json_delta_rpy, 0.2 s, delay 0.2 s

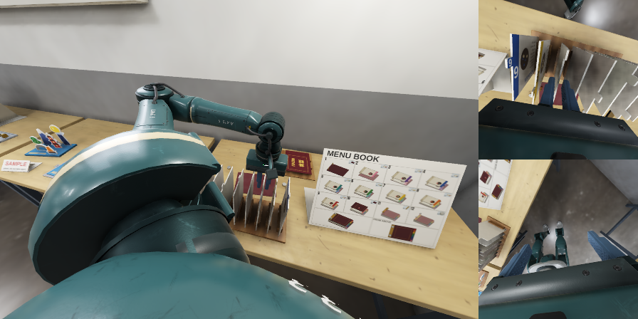R 375 -182 457, 0 0 -100, 0 -100 0, 110. L 321 329 202, 0 0 -100, -69 72 0, 15. Base. Head 59 40. Camera 73 73 602, 40 65 -64, 86 -52 0

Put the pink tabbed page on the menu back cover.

{"left": {"position": {"x": 0.1, "y": -0.1, "z": -4.3}, "grip": 0.13}}
